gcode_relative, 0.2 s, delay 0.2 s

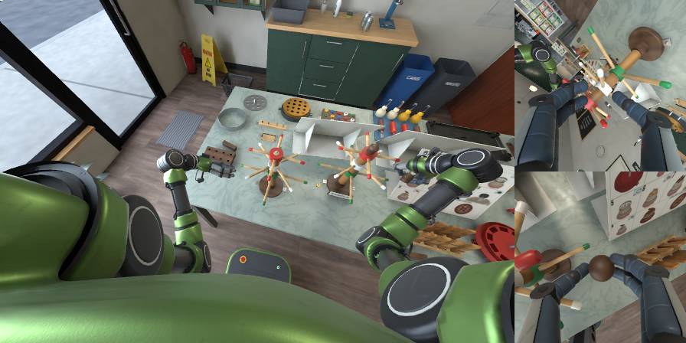R 554 -527 277, 25 -26 -93, -43 -89 13, 28, tips 0 -23 145, 12 22 146, -12 23 146. L 445 198 259, 11 -93 -35, 70 32 -63, 34, tips 0 26 145, 12 -25 147, -12 -25 147. Base. Camera 101 13 898, 49 10 -87, 20 -98 0

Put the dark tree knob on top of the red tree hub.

T1 G91 G1 X-2.5 Y50.5 Z22.8 A8.8 B-1.7 C4.4 S12.6
T1 M100 (middle) 0.0 -0.9 -0.5
T2 G91 G1 X-0.3 Y0.0 Z0.2 A0.0 B0.0 C0.0 S33.8
